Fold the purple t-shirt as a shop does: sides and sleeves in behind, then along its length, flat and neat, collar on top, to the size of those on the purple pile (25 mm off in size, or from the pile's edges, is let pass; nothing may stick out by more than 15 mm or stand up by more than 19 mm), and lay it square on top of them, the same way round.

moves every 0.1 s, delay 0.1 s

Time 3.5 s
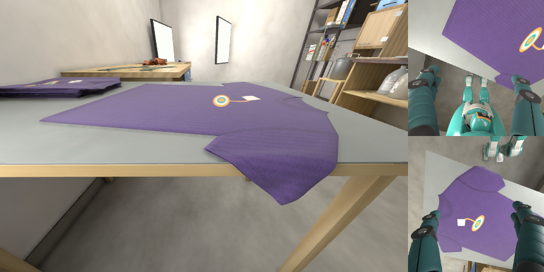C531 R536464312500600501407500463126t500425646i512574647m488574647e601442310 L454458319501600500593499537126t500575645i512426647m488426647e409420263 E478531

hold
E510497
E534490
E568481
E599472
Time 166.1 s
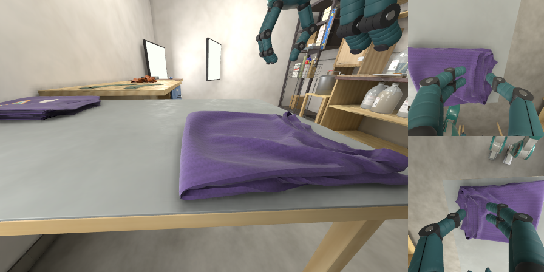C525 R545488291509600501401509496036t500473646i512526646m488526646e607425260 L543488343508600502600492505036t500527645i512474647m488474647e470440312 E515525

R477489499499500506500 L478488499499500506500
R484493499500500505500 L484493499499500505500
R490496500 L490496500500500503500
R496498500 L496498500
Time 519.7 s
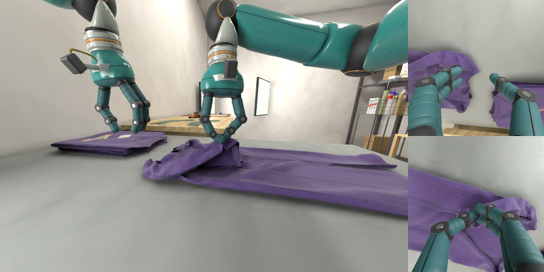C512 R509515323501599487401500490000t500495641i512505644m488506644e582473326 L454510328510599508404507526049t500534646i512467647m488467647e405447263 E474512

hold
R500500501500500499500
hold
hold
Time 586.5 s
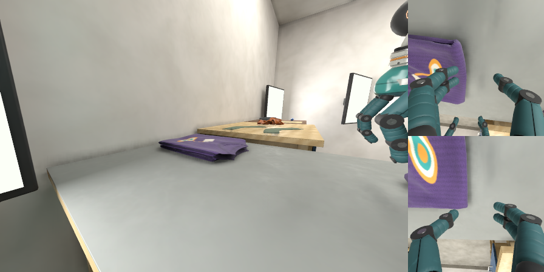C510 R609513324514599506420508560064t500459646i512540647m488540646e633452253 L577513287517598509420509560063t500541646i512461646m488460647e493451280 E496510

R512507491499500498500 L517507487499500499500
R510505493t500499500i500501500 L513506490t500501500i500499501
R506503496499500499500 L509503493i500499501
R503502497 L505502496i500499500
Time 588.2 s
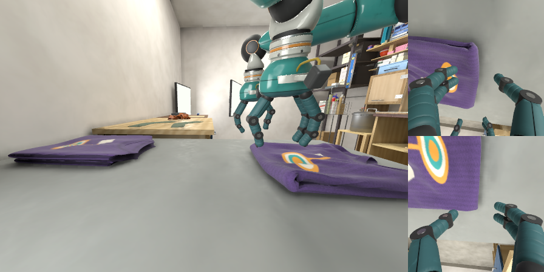C512 R531515371510598514401510497065t500458646i512541647m488540646e590450328 L531515322509598518401510497065t500542646i512459647m488460647e469453264 E457512

hold
hold
hold
hold
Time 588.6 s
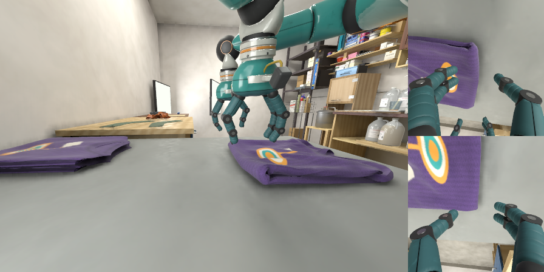C512 R523515373509598515401510492065t500458646i512541647m488540646e585450333 L526515324508598518401510492065t500542646i512459647m488460647e467453262 E454512

hold
Rt500501500i500499500m500499500 Lt500499500i500501500m500501500
R500501500t500503500i500498500m500498500 L500501500500500499500t500497500i500502500m500502500
R501502500t500510499i500493500m500493500 L501502500t500490499i500507500m500507499
R502504500500500499500t500502500i500498500m500498500 L501504500500500499500t500499500i500501500m500501500
R503505500500500498500t500512498i500490499m500490499 L502506500500501499500t500489498i500509499m500509499
R503508499499500498500t500502500i500497500m500497500 L503508500500501498500t500498500i500503500m500503500
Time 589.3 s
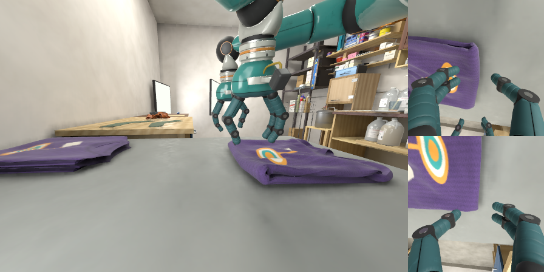C512 R523516373510598515401511492055t500464645i512537647m488536646e585450333 L526516324510598518401511492055t500536645i512463647m488464647e467453262 E454512

R503510499499501498500t500507499i500495500m500495500 L504510499500500498500t500494499i500505499m500505499
R503512500499501497500t500516496i500487498m500488498 L504512499500500497500t500484497i500512498m500512498
R504513500499500497500t500503501i500495501m500496501 L504513499501500497500t500496500i500505500m500505500
R503513500499500497500t500500501i500499500m500499500 L502513500501500497500t500500501i500504501m500503501
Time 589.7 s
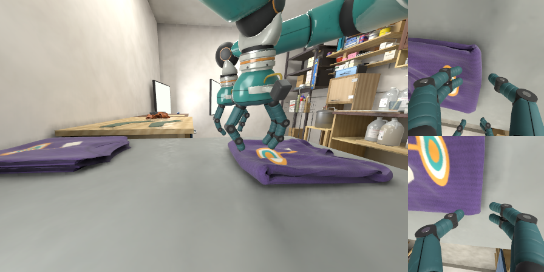C512 R525521373514598513401515492034t500476643i512527646m488527645e583451334 L528521324513597518401515493035t500525644i512472645m488472645e465457263 E454512

R502513500499500497500i500501501m500501501 L502513500500500497500t500501501i500501501m500501501
R502513500t500498501 L501514500t500502501m500500501
R501514500500500498500 L501514500500500498500i500501500
R500514500 L500514500
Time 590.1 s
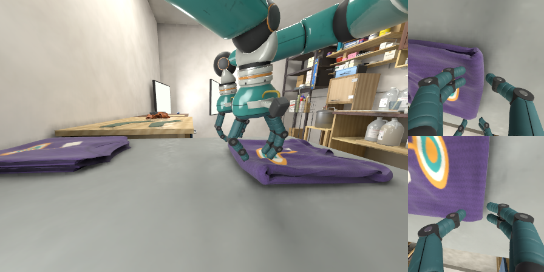C512 R526526373517598512402518492037t500473645i512527647m488527646e582453335 L529526324516597518402518493035t500526645i512473646m488474647e464459263 E454512

R500514500 L500514500
R500513500 L500513500
R500512500 L500512500
R500510500 L500510500
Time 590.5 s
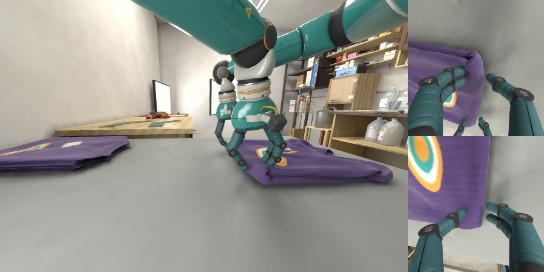C512 R526531373518598512402519492037t500473646i512526647m488527646e581455337 L529532324518597519402519493037t500527645i512474646m488473647e464463264 E454512

R500508500 L500508500
R500505499 L500505500
R500503500 L500504500
R500502500
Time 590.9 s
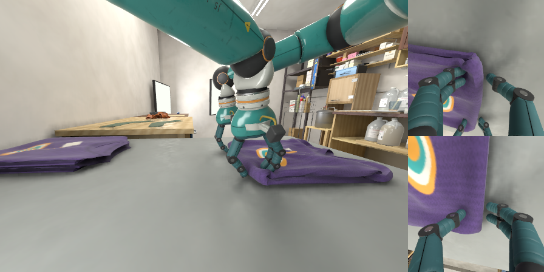C512 R526535372518598512402519492037t500473646i512526647m488527646e580456337 L529535324518597519402519492037t500527645i512474646m488473647e464465264 E454512

hold
Li500500501
hold
Rt500502500i500498500m500498500 Lm500501499
Rt500505499i500497500 Lt500495499i500503499m500505499
R501500500500500501500t500511497i500492498m500493498 L501500500500500501500t500497500i500504500m500504500
R502500500t500519493i500486496m500486496 Lt500494499i500506499m500505499
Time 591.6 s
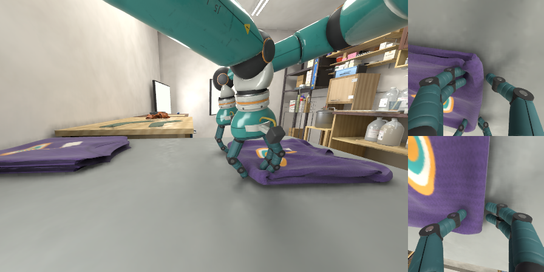C512 R526535373518598512402519492030t500477645i512523646m488524646e581456337 L529536324517597519402519492032t500525645i512475646m488476646e465465264 E454512

R502500500500500501500t500519493i500485496m500485496 L502501500500500502500t500487496i500513497m500511497
R501500500499500501500t500522490i500482494m500482494 L501501500t500499500i500501500m500501500
Rt500514495i500487496m500487497 L501501500t500491497i500509498m500508498
R501500501500500501500t500508498i500491498m500491498 L500500500500500501500t500482493i500516495m500515495
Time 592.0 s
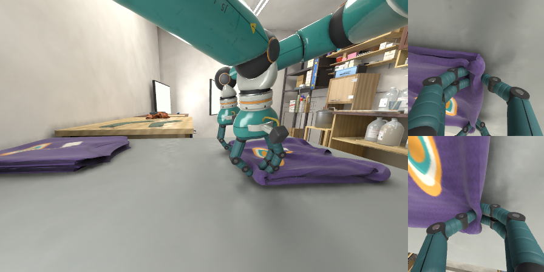C512 R526535372516598512402517492002t500492640i512511643m488512643e581455336 L529536324516597519402518492021t500519644i512480646m488481645e466465264 E454512

Rt500505499i500493499m500494499 L501500500t500473486i500523491m500522491
R502500500500500501500t500505499 L501501501500500502500t500477488i500522491m500520492
R502501500500500501500 L501501501t500481490
R502501500500500501500t500506498 L501500500t500482491i500518493
